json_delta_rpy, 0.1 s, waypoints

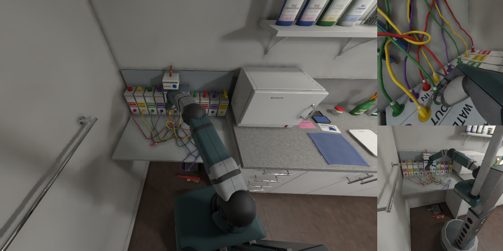R 817 145 964, 51 -50 -70, 20 86 -47, 2, tips 16 35 124, 17 59 126, 7 45 63. Base. Head -10 49. Camera 16 160 1661, 64 -11 -76, -17 -99 0

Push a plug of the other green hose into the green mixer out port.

{"arm": {"position": {"x": 4.2, "y": 0.8, "z": 1.7}, "rotation": {"roll": 0.0, "pitch": -0.6, "yaw": 0.2}, "grip": 0.00, "thumb": {"thumb_x": 1.2, "thumb_y": 29.5, "thumb_z": -13.8}, "index": {"index_x": 4.2, "index_y": -30.0, "index_z": -14.8}, "middle": {"middle_x": 0.0, "middle_y": 0.0, "middle_z": 0.1}}, "base": {"forward": 0.1, "left": 0.0, "turn_left": 0.0}, "head": {"pan": -0.1, "tilt": 0.0}}
